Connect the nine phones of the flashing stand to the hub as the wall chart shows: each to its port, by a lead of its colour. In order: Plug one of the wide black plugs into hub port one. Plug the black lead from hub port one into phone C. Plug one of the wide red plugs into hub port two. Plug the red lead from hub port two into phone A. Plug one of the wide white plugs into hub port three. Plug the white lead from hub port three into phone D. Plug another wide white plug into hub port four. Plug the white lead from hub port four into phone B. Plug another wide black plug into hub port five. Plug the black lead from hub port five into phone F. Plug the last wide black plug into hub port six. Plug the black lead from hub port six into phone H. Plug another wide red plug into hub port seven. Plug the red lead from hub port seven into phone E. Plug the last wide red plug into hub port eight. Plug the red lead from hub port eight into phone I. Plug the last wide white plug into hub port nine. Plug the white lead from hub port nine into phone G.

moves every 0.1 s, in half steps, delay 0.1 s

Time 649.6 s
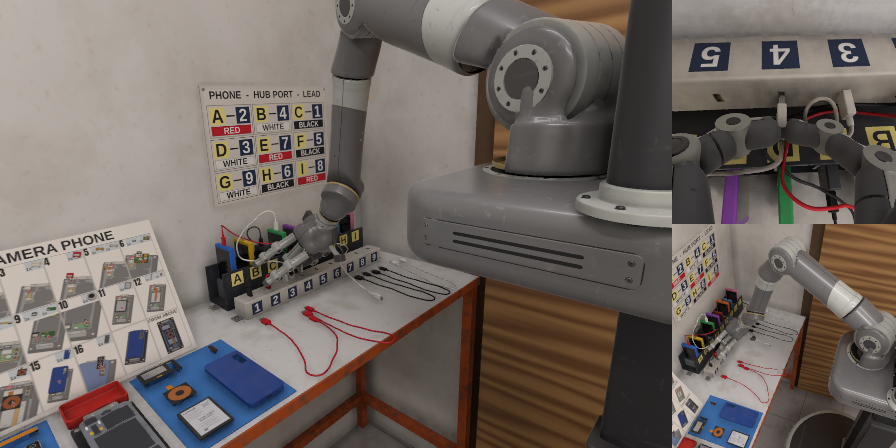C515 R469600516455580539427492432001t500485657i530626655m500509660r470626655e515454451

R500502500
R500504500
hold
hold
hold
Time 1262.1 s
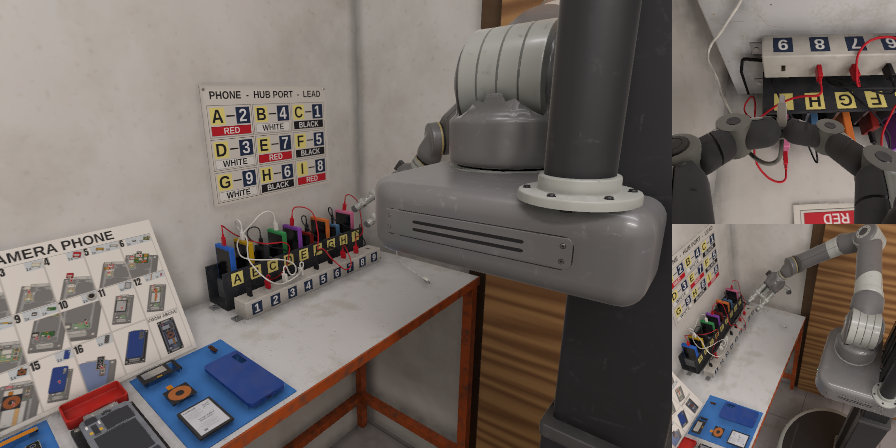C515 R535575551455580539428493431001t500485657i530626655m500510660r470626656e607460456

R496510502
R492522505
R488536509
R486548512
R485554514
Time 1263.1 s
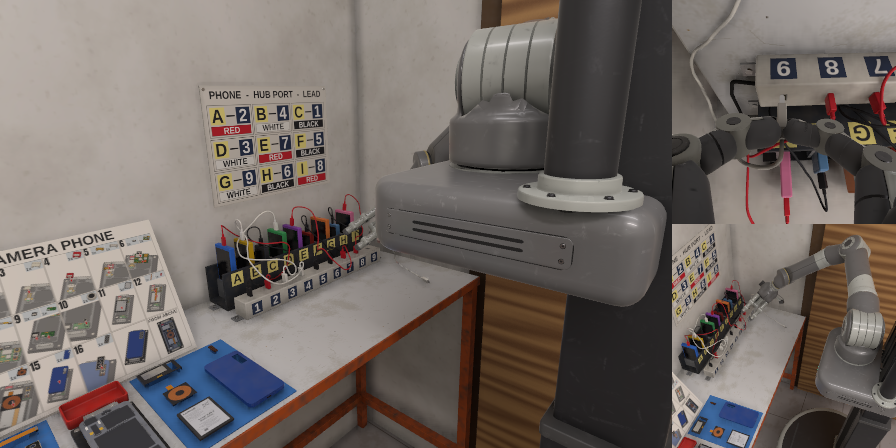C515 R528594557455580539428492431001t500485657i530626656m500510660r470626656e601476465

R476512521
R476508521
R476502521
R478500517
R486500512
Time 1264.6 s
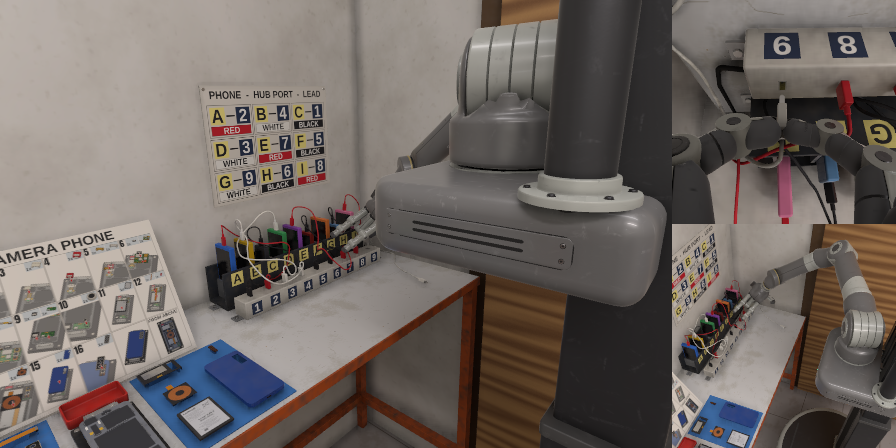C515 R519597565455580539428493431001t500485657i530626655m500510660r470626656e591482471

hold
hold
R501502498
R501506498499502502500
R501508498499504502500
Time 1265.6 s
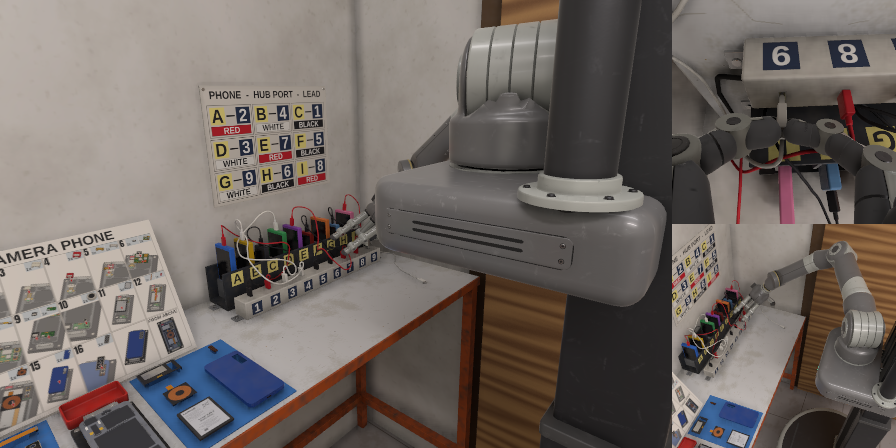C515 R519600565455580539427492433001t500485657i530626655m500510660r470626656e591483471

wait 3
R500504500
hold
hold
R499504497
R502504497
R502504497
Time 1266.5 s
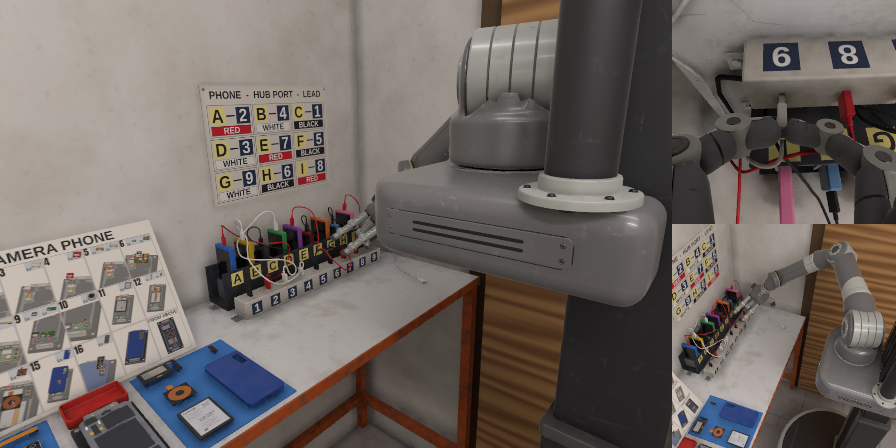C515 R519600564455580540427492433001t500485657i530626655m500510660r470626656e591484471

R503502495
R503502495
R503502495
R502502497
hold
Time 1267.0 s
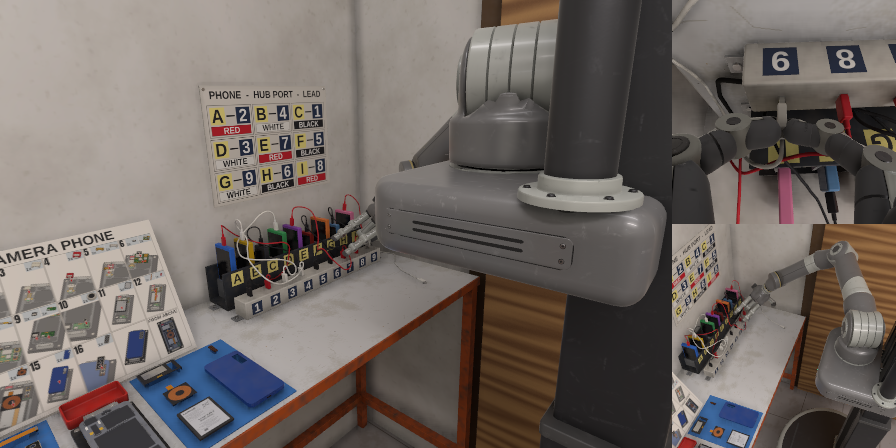C515 R520600564455580540427492433001t500485657i530626655m500510660r470626656e592483471

R500504500
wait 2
R500506500
R500508500
R500510500
R500512500
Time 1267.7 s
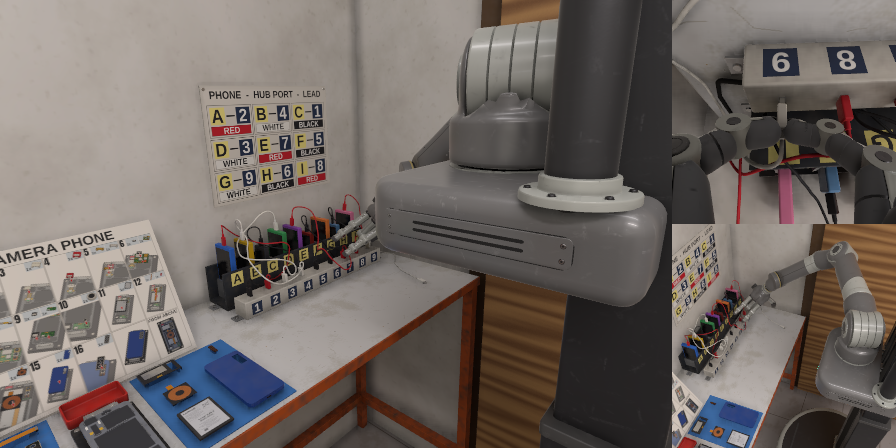C515 R520601564455580540427492433001t500485657i530626655m500510660r470626656e592484471

R501514498
R499516497
R498518499
R498518499
R498518499
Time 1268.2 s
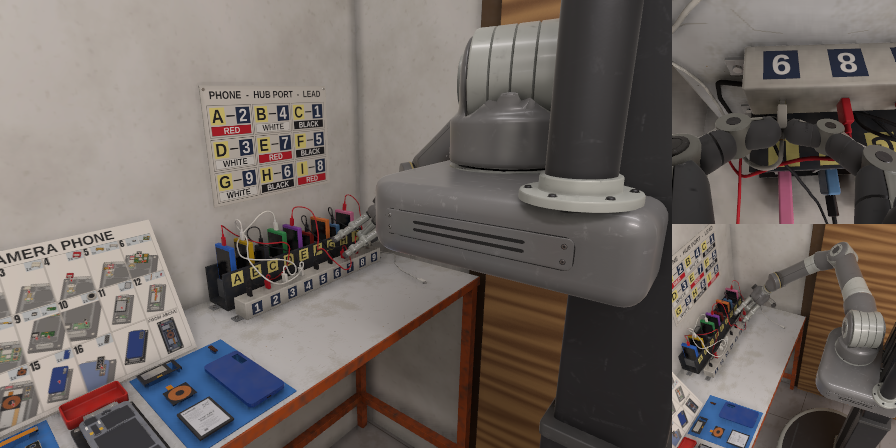C515 R520601564455580540427493432001t500485657i530626655m500510659r470626656e592484471

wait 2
R498520499
hold
R498520499
hold
Rr500501499
hold
R498520499497500501500
R498520499497492501500
R500520500499486502500
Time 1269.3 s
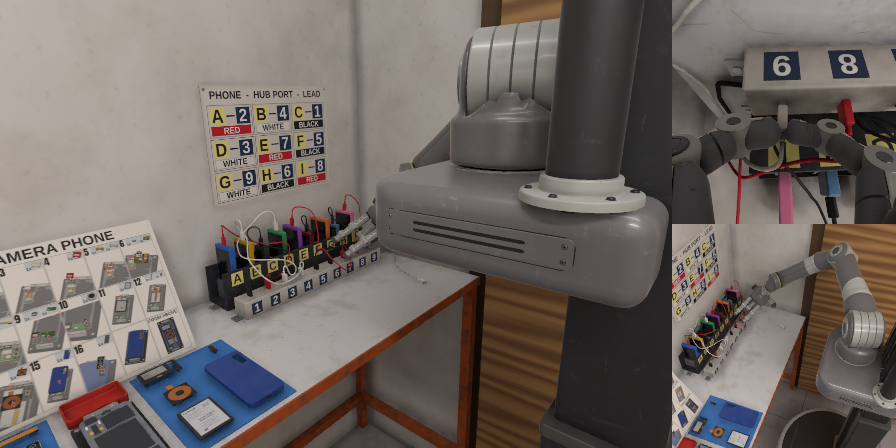C515 R520602564455580540427493432001t500485657i530626655m500510659r470626655e592485471

R498518499499498502500r500501499
R498512499500514500500
R497514498498522499500
R497514498498520499500
R499514497500504500500
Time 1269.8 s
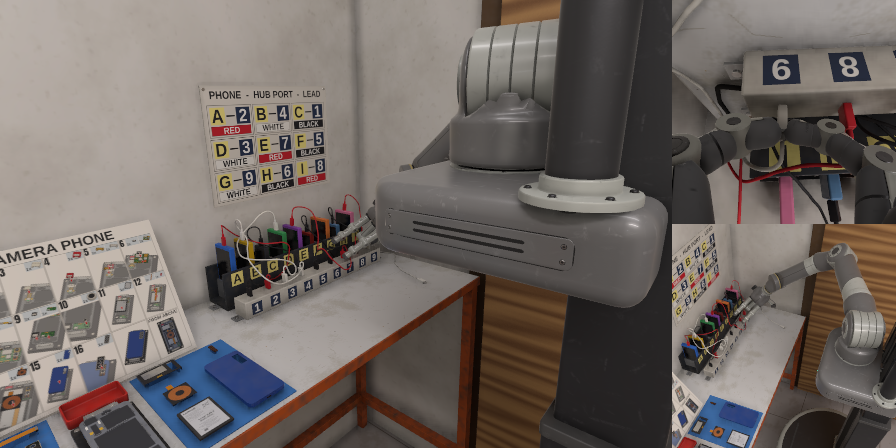C515 R520603564456580541425492435001t500485657i530626655m500510659r470626655e590484471

R501514498500488500500
R501512498497488501500
hold
hold
R501506498t500510494m500482490
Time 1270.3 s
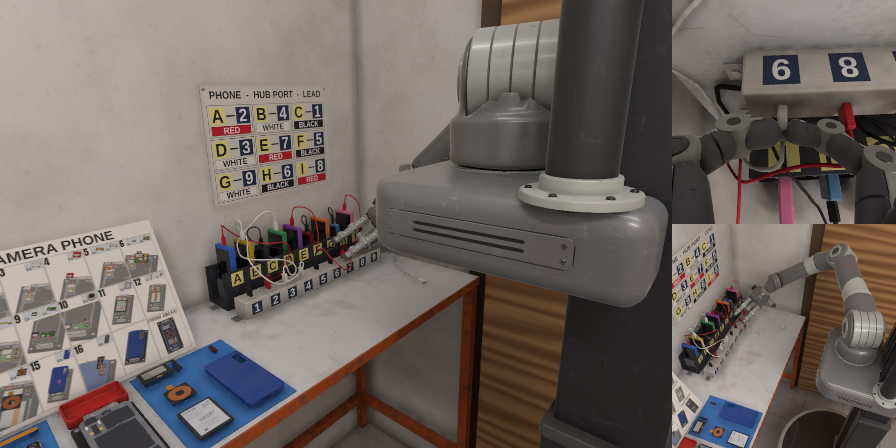C515 R520603564455580540427492433001t500485657i530626655m500510659r470626655e592486471

R501502498t500504498m500493497
R500500500t500499500m500501500r500501500
Rt500498500m500502500r500501500
Rt500497500m500503500r500501500
R500502500t500495500m500503500
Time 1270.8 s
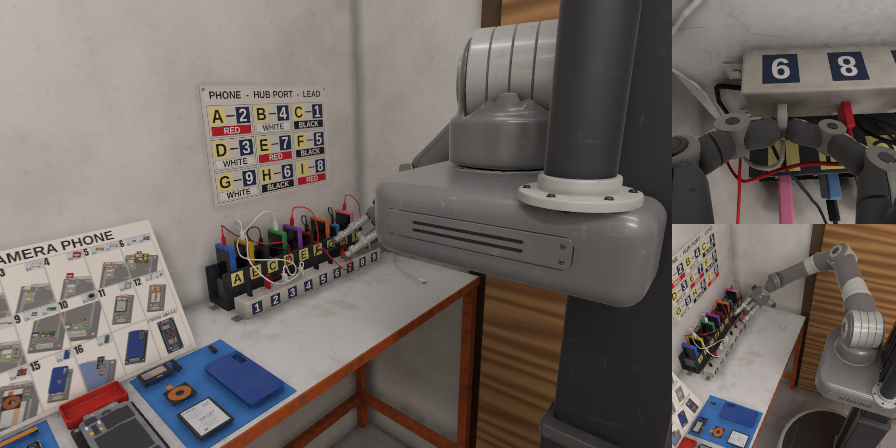C515 R520602564455580539427492433004t500484657i530626655m500512660r470625657e592486471

Rt500494501i500499501m500507500r500501500
Rt500496501r500498502
Rt500499500m500504500
hold
R501498498t500499500m500501500
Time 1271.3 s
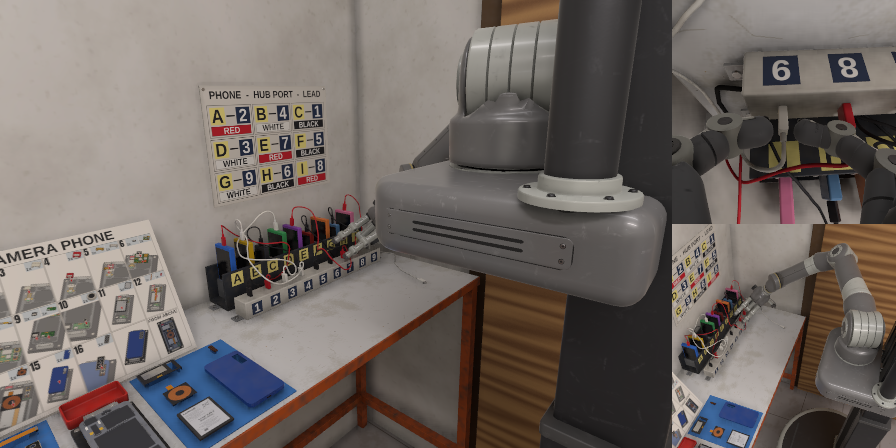C515 R520603564455580539427492433016t500479658i530625656m500519660r470626656e592486471

R503496495
R510492492
R515488486m500501500
R522482478
R531476472
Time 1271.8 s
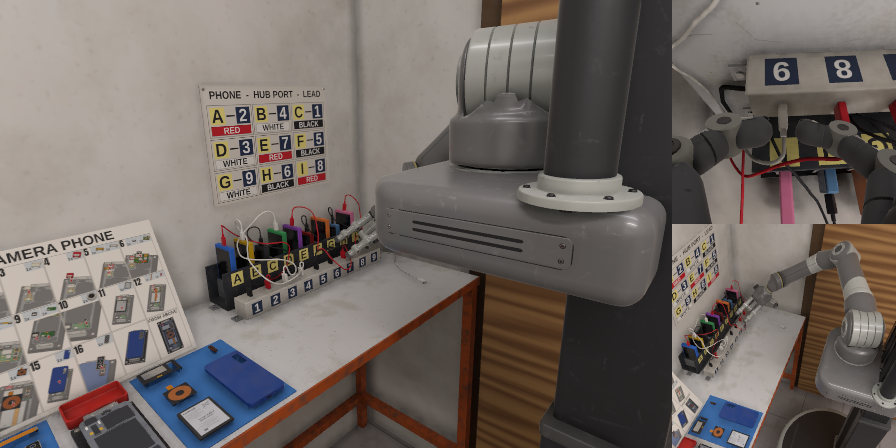C515 R523601561455580539427492433018t500478658i530625656m500520660r470625657e594483470

R535470470
R533472468
R527478474
R518484483500500500500
R511492490
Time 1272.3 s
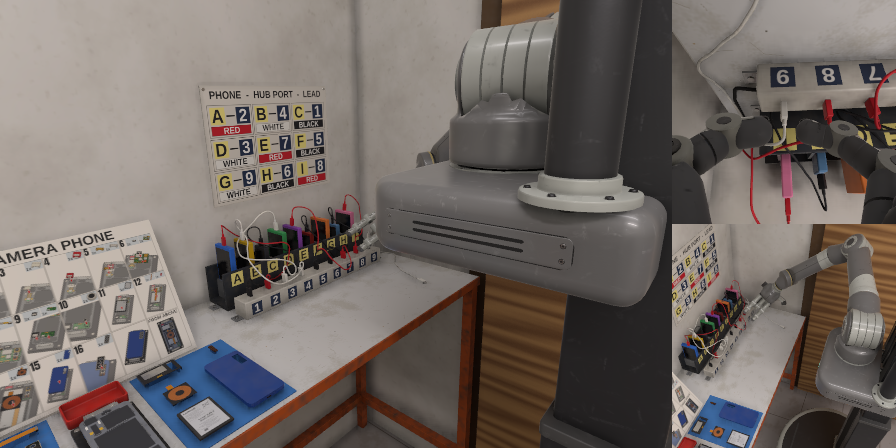C515 R531593553455580540426492433019t500478658i530625656m500520660r470625657e603474464

hold
hold
hold
hold
R502498492498500499500t500496500m500504500
R508496484496502495500
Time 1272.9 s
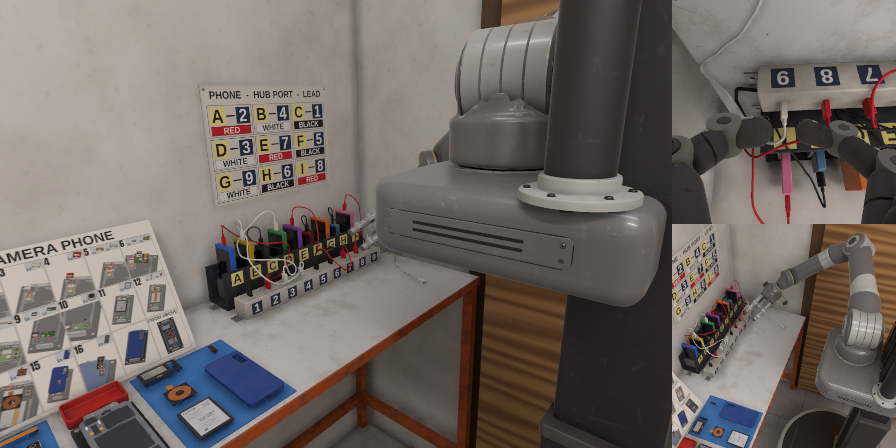C515 R532593553455580540426492433019t500478658i530625656m500520660r470625657e604473463

R515492472493504489500
R519490460490504485500
R525488447487506483500
R530486439485506479500t500499500
R534486436483508478500
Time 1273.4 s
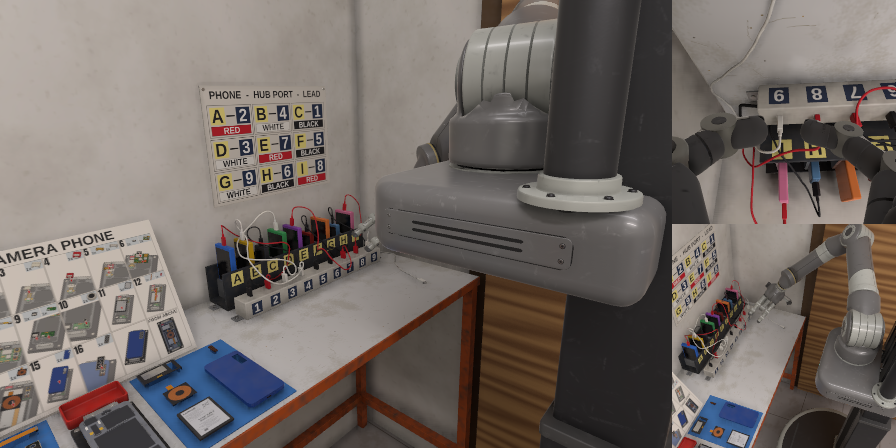C515 R537591543465587535423495436026t500474658i530625656m500524660r470625657e596458462

R535490437482508480500
R534498439481508481500
R536504440480510483500
R536508440479510485500
R536510440478510487500
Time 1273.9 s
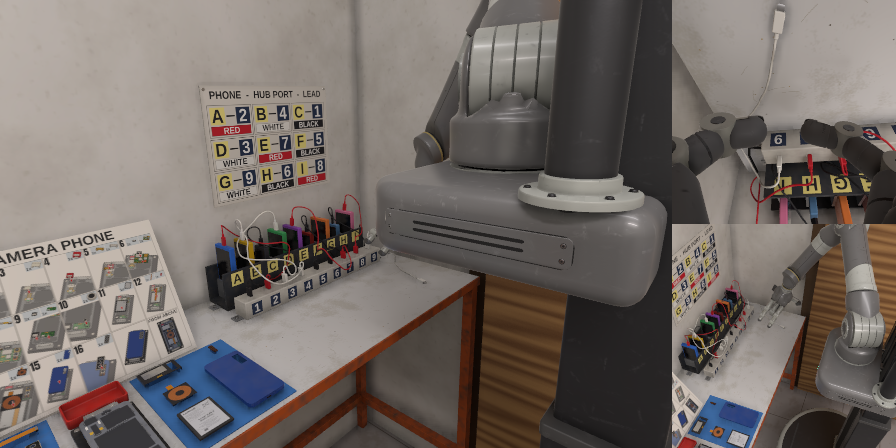C515 R547589526483596522418499443027t500474657i530625656m500524660r470625657e583441460

R537512443479512488500
R536512444479512488500
R532510451481510489500
R525508459485508491500
R518506471491506492500
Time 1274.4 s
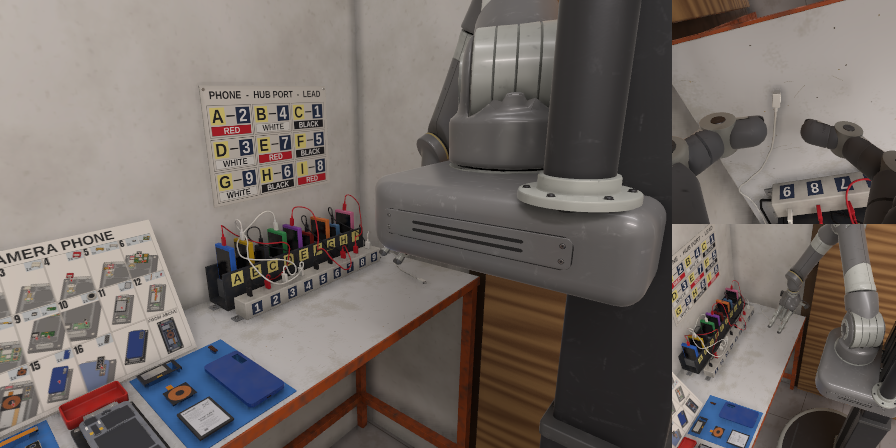C515 R557592510496600505412499452027t500474658i530625656m500524660r470625657e579438459

R510504483494502494500
R505502491495500497500
hold
hold
hold
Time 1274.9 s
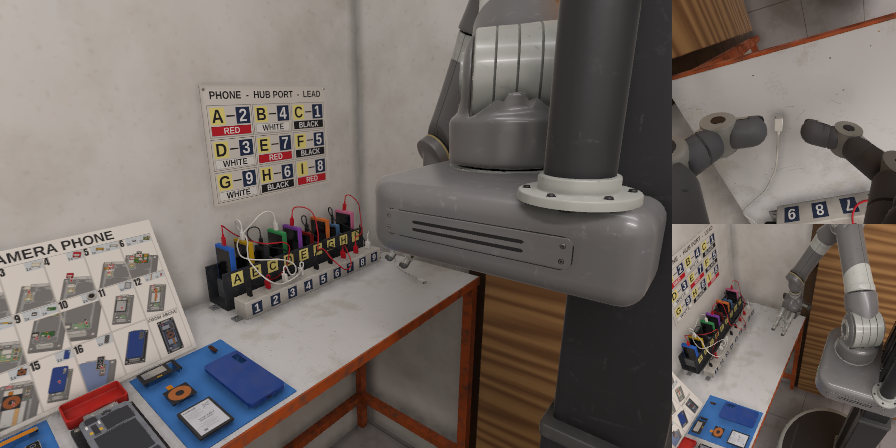C515 R560593505500600500411500454027t500474658i530625656m500524660r470625657e578438460

R496506507498500499500
R491514518497500498500
R485524533493500496500
R480534541491500495500
R478544545491500495500
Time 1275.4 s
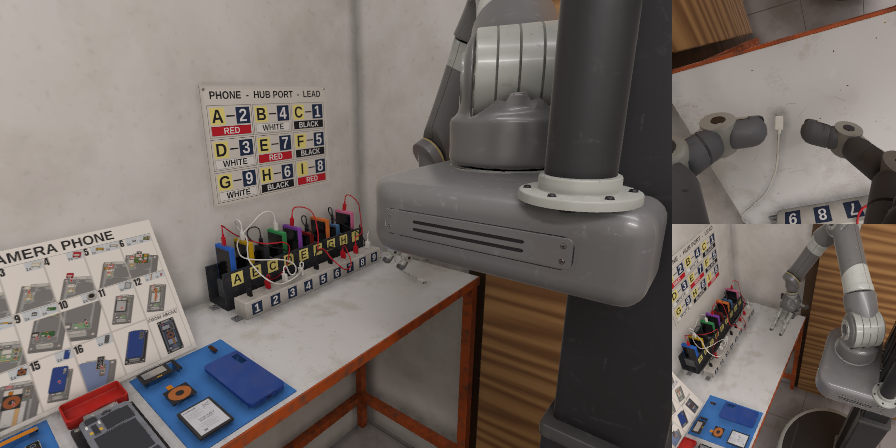C515 R559596509502600497411500454027t500474658i530625656m500524660r470625657e576443463

R479548543491500495500
R485544533493500496500
R490536520
R495524509500500500500
R499514502
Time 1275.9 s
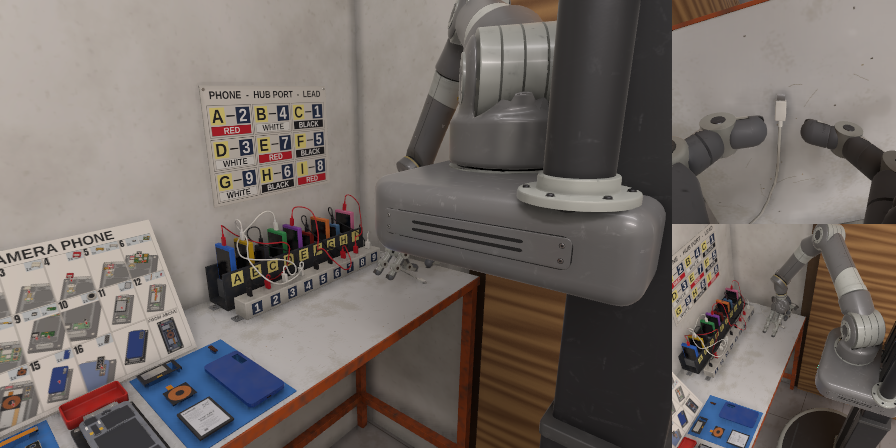C515 R554608519505599489411500455027t500474658i530625656m500524660r470625657e570459472

R500506500
R500502500
hold
hold
R500504500
R502510501
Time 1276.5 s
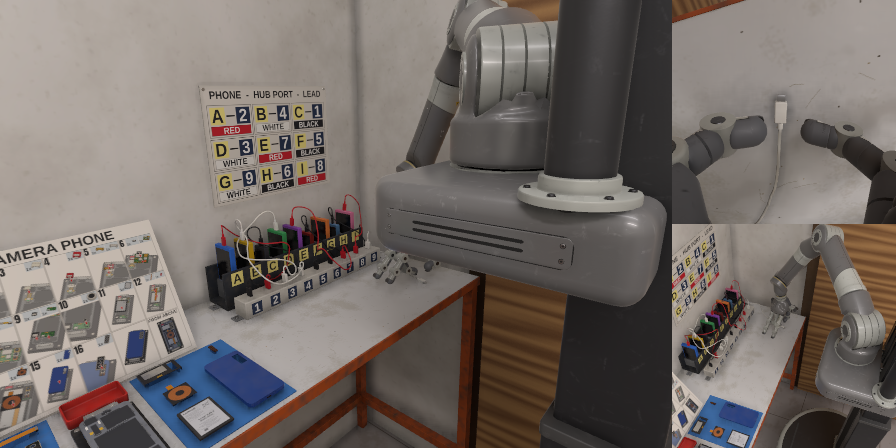C515 R554610519505599489411500455027t500474658i530625656m500524660r470625657e570461473

R502518501
R500522500
R500522500
R499520502
R500516500
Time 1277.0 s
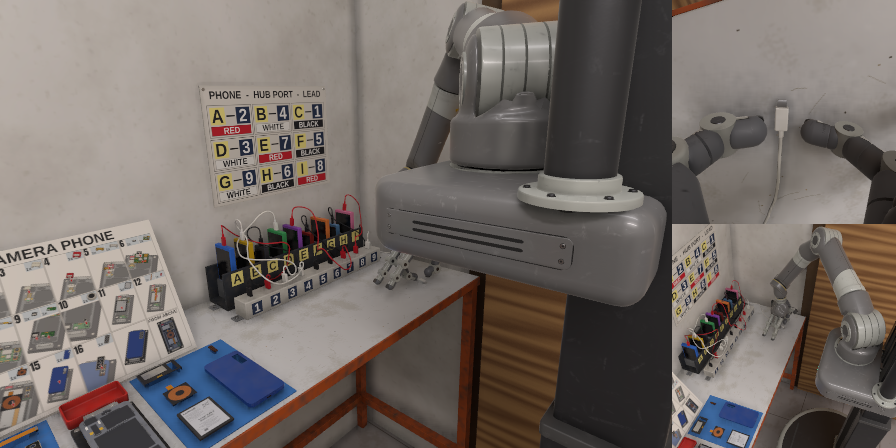C515 R554615520505599489411500455027t500474658i530625656m500524660r470625657e570465474

R500510500
hold
R500500500
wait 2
Rt500505500m500495500
hold
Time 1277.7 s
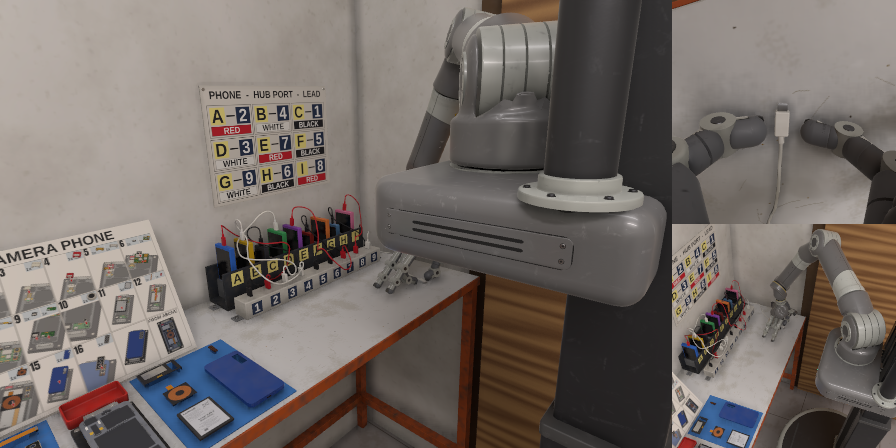C515 R554617520505599489411500455027t500474658i530625656m500524660r470625657e569467475

Rm500495500
Rt500503500m500495500
Rt500503500m500495500
Rm500495500
Rt500504500m500495500
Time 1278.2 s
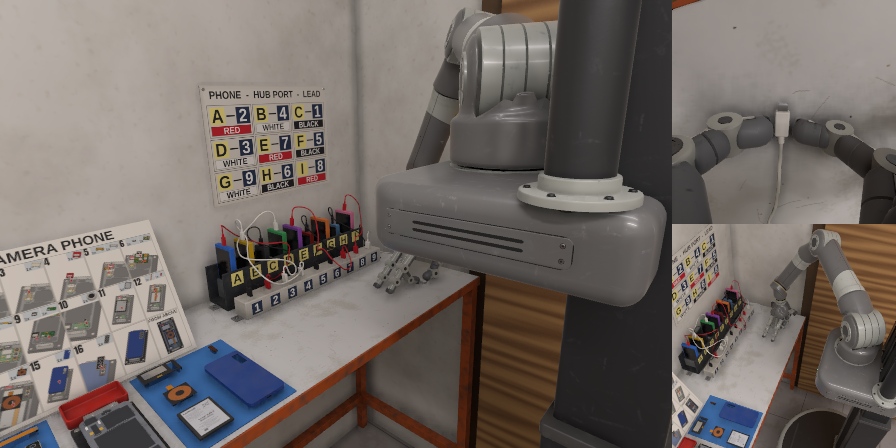C515 R554617520505599489411500455013t500479658i530625656m500516660r470625657e569467475

Rt500504500m500495500
Rt500504500m500495500
Rt500501499i500499501m500497498
Rt500506496i500494505m500489493r500497503
Rt500505496i500493506m500490493r500494505
Rt500506497i500493506m500490495r500493506
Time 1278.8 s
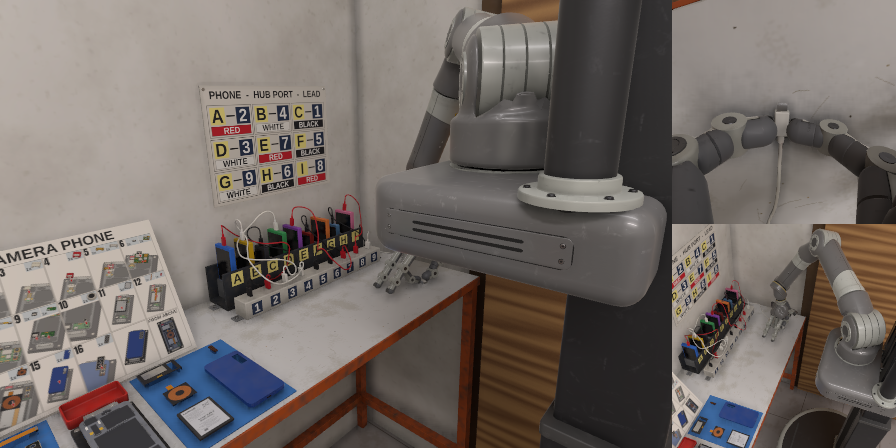C515 R554617520505599489411500455006t500482658i530624658m500512660r470625657e569467475

Rt500504498i500492506m500493497r500494505
Rt500502499m500496498r500494504
Ri500497502r500496503
Rr500496503
Ri500511491r500506495
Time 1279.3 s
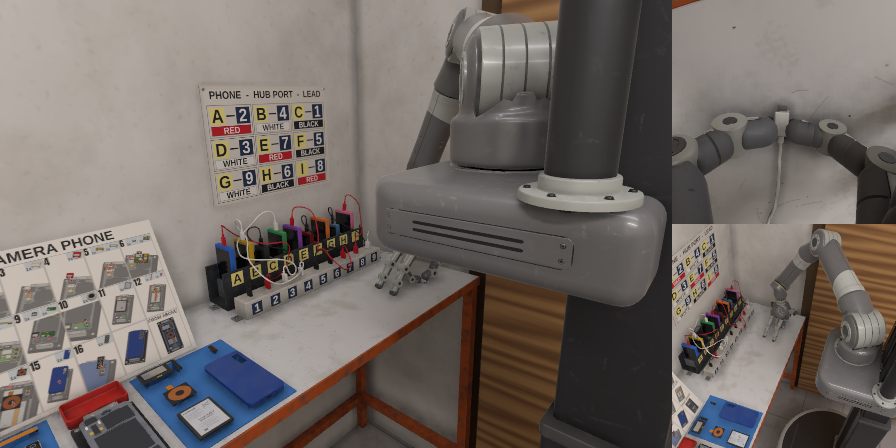C515 R554617520504599489411499455006t500482657i530614665m500511660r470620661e570467475

Rr500507494
Rr500508492
Ri500505496r500505496
Rr500501499
Rr500498502
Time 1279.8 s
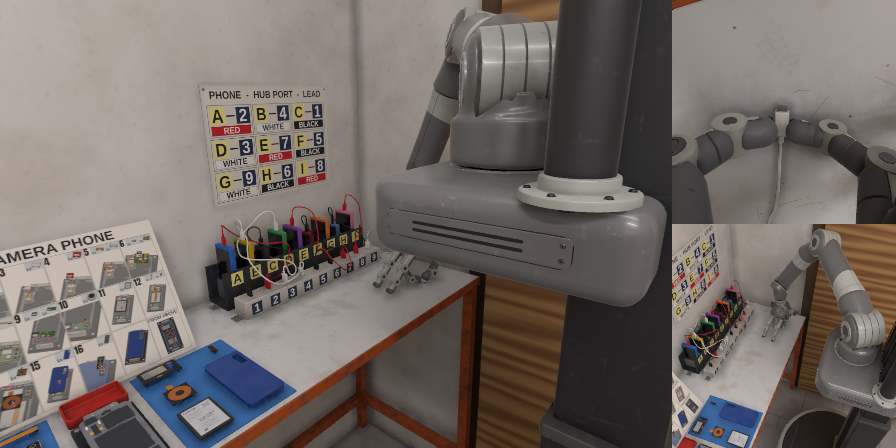C515 R554617520505599489411499455006t500482657i530625657m500512660r470627654e569467475

Rr500498502
hold
hold
hold
R500494500
R500486500
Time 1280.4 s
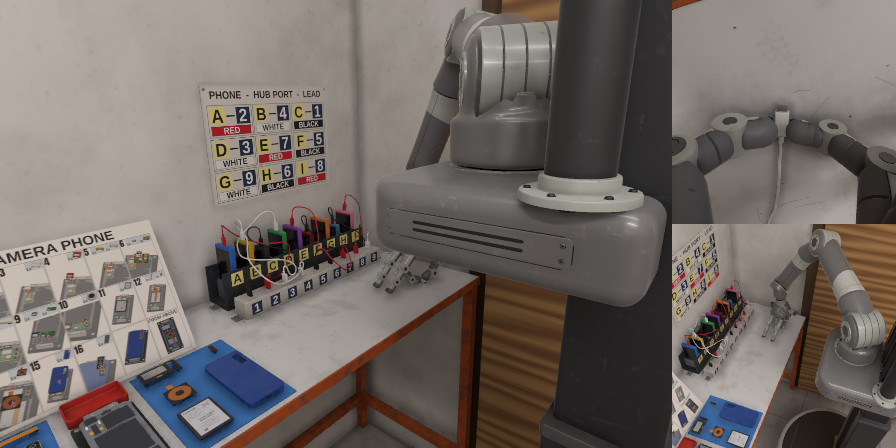C515 R554617520505599489411500455006t500482657i530626656m500512660r470626656e569467475

R500476500
R500470500
R500464500
R500464500
R499478497
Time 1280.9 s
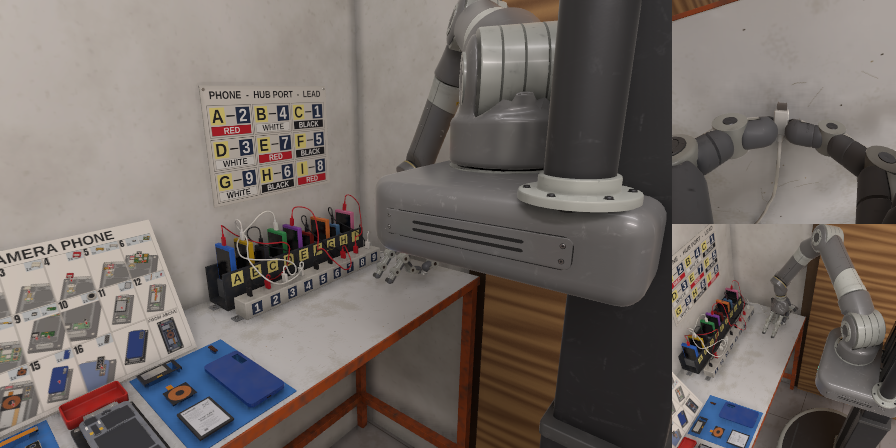C515 R554609520505599490411500455005t500483657i530626656m500511659r470626656e570461473

hold
hold
hold
R500490500
R500476496
R501460491
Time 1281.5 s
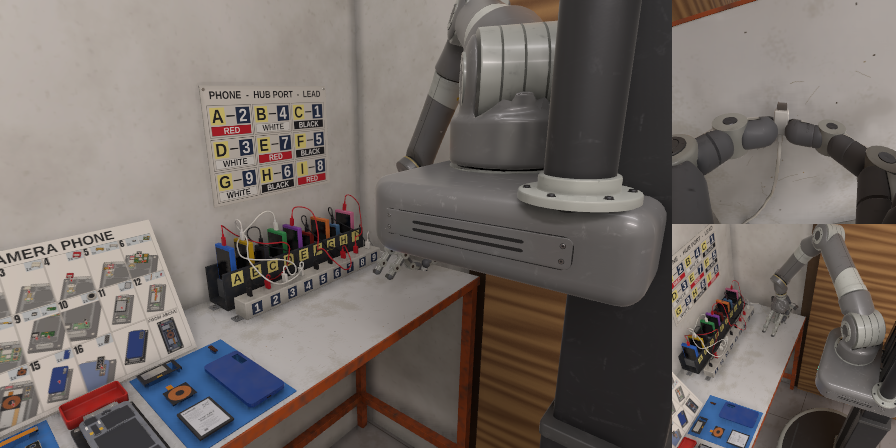C515 R554607519505599489411500455005t500483657i530626656m500511659r470626656e570458472

R500446488
R501430487498502499500
R502422485498504499500
R503420483503506499500
R503422483504512500500e510436457
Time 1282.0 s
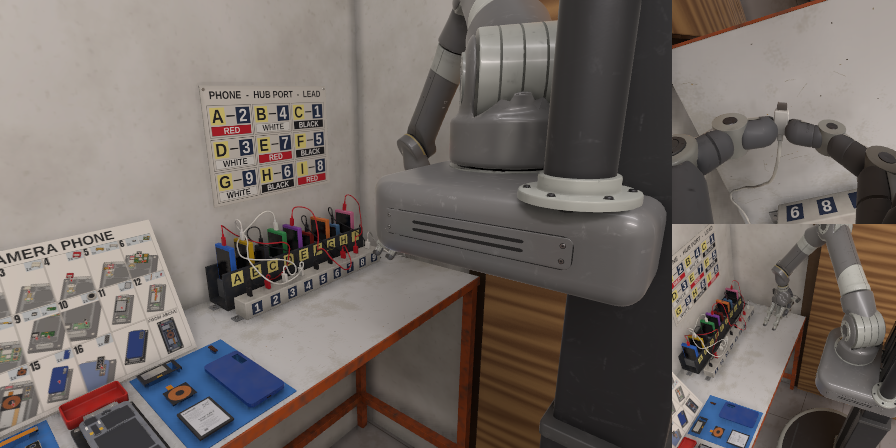C515 R554590516505599490410500456005t500483657i530626656m500511659r470626656e571444465

R505422484506522501500
R509424485506528501500
R508424484508530502500
R508426484511532502500
R510432483511534502500
